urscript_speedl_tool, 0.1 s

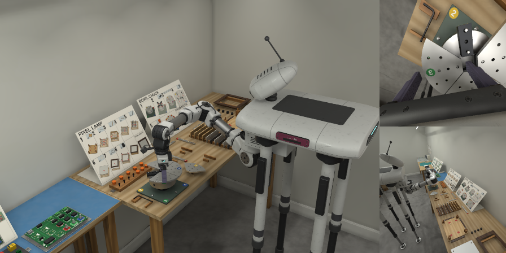R -149 1077 1655, 0 100 -1, -17 1 99, 96. Base. Camera 2063, -1 45 89, 100 2 0

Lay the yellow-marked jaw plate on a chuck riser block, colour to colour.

speedl(in_tool([-0.016, 0.026, -0.156, 0.02, 0.01, 0.09]), a=5)
rq_move(32)
set_base([0.000, 0.000, 0.00])
